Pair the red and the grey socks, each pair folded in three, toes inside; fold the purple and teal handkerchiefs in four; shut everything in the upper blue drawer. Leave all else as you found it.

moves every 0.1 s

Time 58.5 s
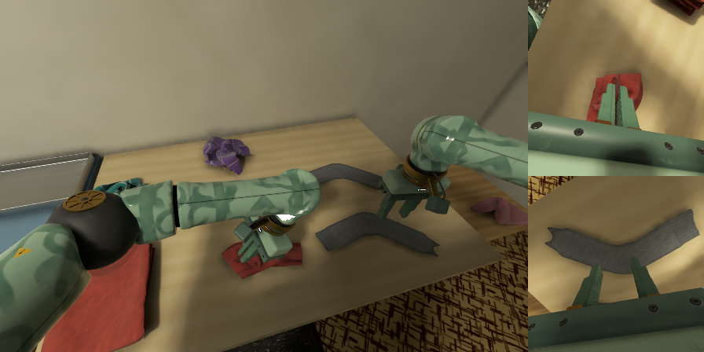C545 R578612328500600500400500493042e629555277 L489622307454588489458489590005e448560287 E485545

L489487489502493493500e470494502
L487489488502493493500e469497500
L486491487503494494500e469498498
L485494486503494494500
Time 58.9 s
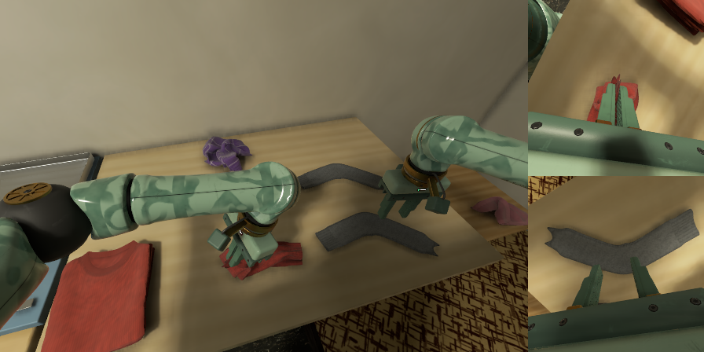C545 R578612328500600500400500493042e629555277 L484617302464593490448489585005e435558287 E485545

L484496485502493494500
L483499485502494494500
L483502485503494494500
L484505485503494494500
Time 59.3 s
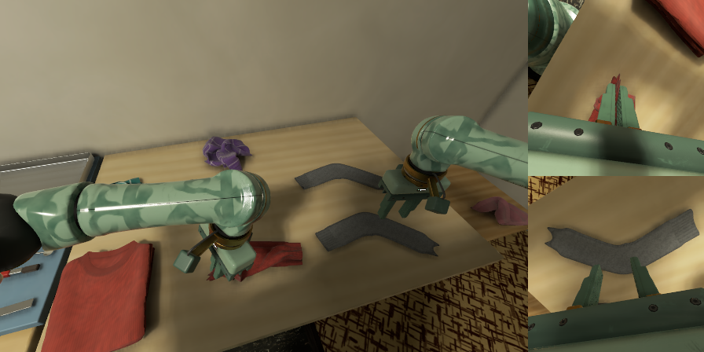C545 R578612328500600500400500493042e629555277 L477616296474596491440491579005e420560284 E485545

L484507485503494494500e471515485
L485510486502494494500
L486512487502494494500
L487514488503494494500
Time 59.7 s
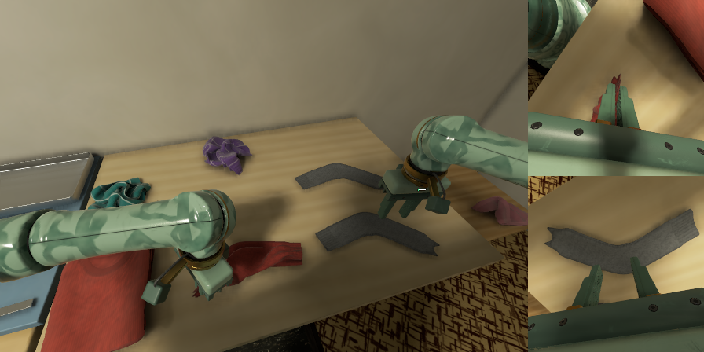C545 R578612328500600500400500493042e629555277 L470620290484599493432494573005e408566277 E485545

L488516488503494494500
L489518489503494494500
L491519492503494494500
L493519494503494494500e486524472
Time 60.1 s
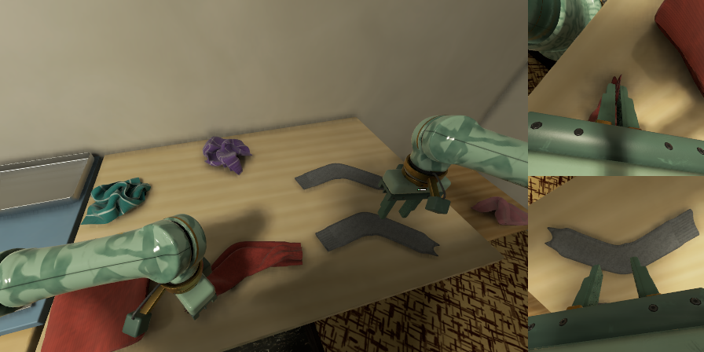C545 R578612328500600500400500493042e629555277 L465628285494600497425497566005e399575266 E485545

L495518495503494494500
L497513496502496496500
L499507499501499498503
hold
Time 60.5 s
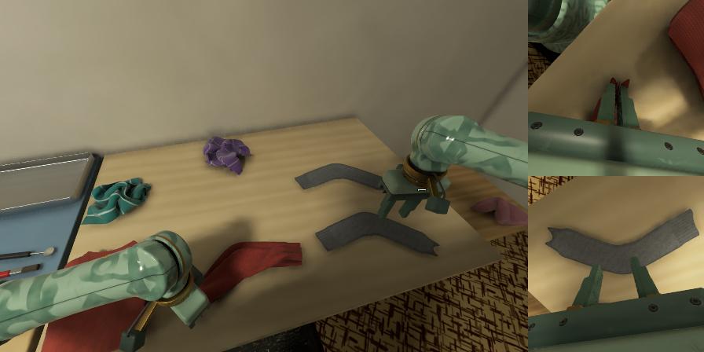C545 R578612328500600500400500493042e629555277 L464634284500600500421500562006e396582259 E485545

L500501500500500500507
hold
L500502499500500500507
hold
